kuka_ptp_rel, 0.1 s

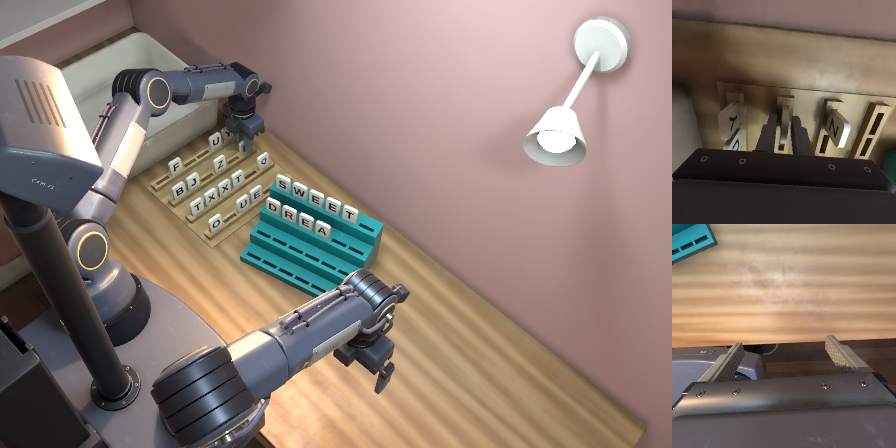R joints 4 -15 -8 126 -24 67 -3, 261 -320 282, 0 0 -100, 0 -100 0, 110. L joints 18 66 5 49 -27 62 -6, 631 356 46, 0 0 -100, -4 -100 0, 18. Torso joints 529. Base. Camera -168 -573 1342, 48 36 -80, 66 -75 6

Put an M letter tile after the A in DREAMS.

L: PTP_REL {A1 -0.01, A2 -0.04, A3 -0.01, A4 0.10, A5 -0.01, A6 -0.05, A7 0.03}
L: GRIP(0.0)
